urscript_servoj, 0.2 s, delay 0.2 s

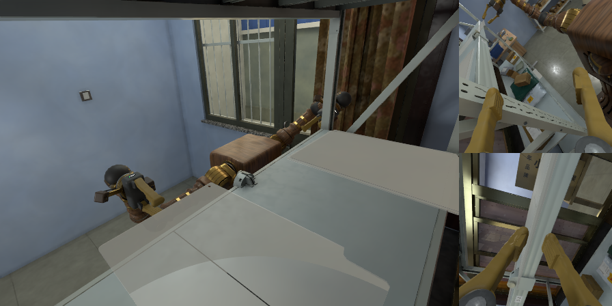R joints 157 99 97 84 -85 -76 -105, 316 -667 1299, 100 0 -4, -4 0 -100, 22. L joints 145 49 72 99 2 -67 98, 329 83 1270, -23 -89 -39, -84 38 -39, 100. Torso joints 290. Camera 766 -863 1634, -65 64 -42, 73 68 -8
servoj([2.7315, 1.7318, 1.6965, 1.4702, -1.4811, -1.3181, -1.8405]) # right
rq_move(199) # right
servoj([2.5351, 0.8625, 1.2524, 1.7221, 0.0343, -1.1768, 1.7182]) # left
rq_move(0) # left
set_torso([0.290])

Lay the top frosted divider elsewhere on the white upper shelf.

servoj([2.7317, 1.7279, 1.6973, 1.4674, -1.4828, -1.3218, -1.8387]) # right
rq_move(252) # right
